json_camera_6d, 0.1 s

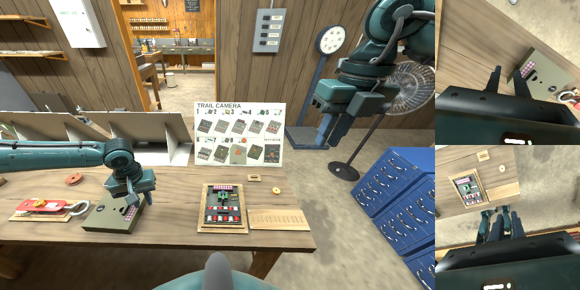R 239 -11 335, -1 80 60, 100 2 -2, 17. L -241 185 501, -1 79 61, -96 16 -22, 28. Base. Head 0 37. Camera 1398, 0 -80 -61
{"right": {"position": [0.239, -0.011, 0.335], "rotation": [0.029, -0.604, 0.796, 1.000, 0.023, -0.019], "gripper": 0.017}, "left": {"position": [-0.241, 0.185, 0.501], "rotation": [0.267, 0.592, -0.760, -0.964, 0.156, -0.217], "gripper": 0.028}, "base": [0.000, 0.000, 0.000], "head": [0.001, 0.650]}

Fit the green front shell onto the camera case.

{"right": {"position": [0.239, -0.011, 0.335], "rotation": [0.029, -0.604, 0.796, 1.000, 0.022, -0.019], "gripper": 0.017}, "left": {"position": [-0.287, 0.185, 0.501], "rotation": [0.043, 0.613, -0.789, -0.999, 0.020, -0.039], "gripper": 0.028}, "base": [0.000, 0.000, 0.000], "head": [0.004, 0.649]}
